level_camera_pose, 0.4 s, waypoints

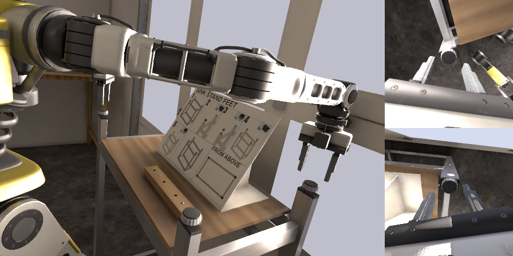R 363 272 627, 0 100 0, 76 0 -65, 58. L -321 265 1042, 0 100 0, -1 0 -100, 58. Base. Camera 421, 4 30 95, 99 -14 0
R591568407500600500576500435058 L420566511500600500499500400058 B500500500

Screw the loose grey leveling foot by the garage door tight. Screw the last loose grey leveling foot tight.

R591560407500600500576500435058 L420555510499600500499500400058
